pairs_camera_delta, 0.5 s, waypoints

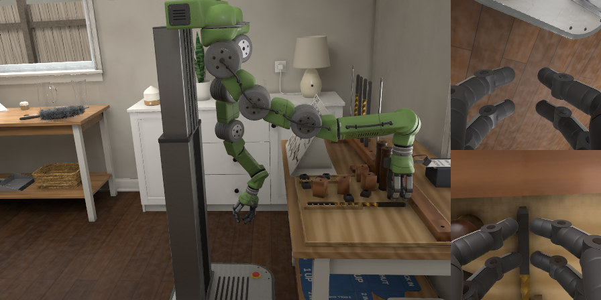R 573 153 1336, 5 95 32, -11 32 -94, 10, tips 18 -14 144, 18 11 144, -18 11 144, -18 -12 144. L 79 338 1969, -31 90 31, -92 -20 -32, 20, tips 18 18 146, 18 -18 146, -18 -18 146, -18 18 146. Base. Camera 1402, -5 -95 -31

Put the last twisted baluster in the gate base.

R: position x=+0 y=+20 z=+4 rotation rx=+0.0 ry=+0.6 rz=-0.1 grip=+12 thumb thumb_x=+0 thumb_y=-5 thumb_z=+2 index index_x=+0 index_y=+8 index_z=+3 middle middle_x=+0 middle_y=+8 middle_z=+2 ring ring_x=+0 ring_y=-8 ring_z=+2 | L: position x=+0 y=+0 z=+1 rotation rx=+0.1 ry=+0.1 rz=+0.0 thumb thumb_x=+0 thumb_y=+0 thumb_z=+1 index index_x=+0 index_y=+0 index_z=+1 middle middle_x=+0 middle_y=+0 middle_z=+1 ring ring_x=+0 ring_y=+0 ring_z=+1
